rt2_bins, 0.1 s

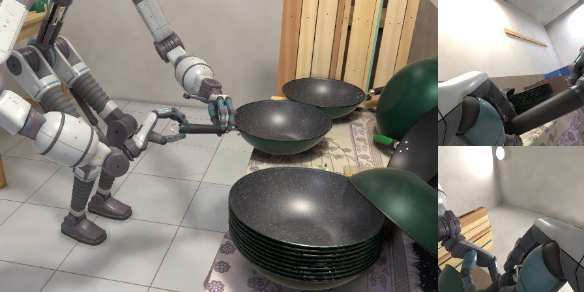R 551 -159 678, 70 69 -17, -11 35 93, 26, tips 21 28 154, 30 73 154, 6 75 155. L 657 -55 650, 42 -67 -61, -58 32 -75, 23, tips 22 -37 153, 31 -80 155, 5 -81 155. Base. Camera 1251 -1411 1347, -36 81 -46, 91 42 2

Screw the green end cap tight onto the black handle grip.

0 128 128 128 146 147 124 232 128 128 128 128 128 128 128 128 128 128 128 128 128 128 128 238 128 128 128 128 128 128 128 128 128 128 128 128
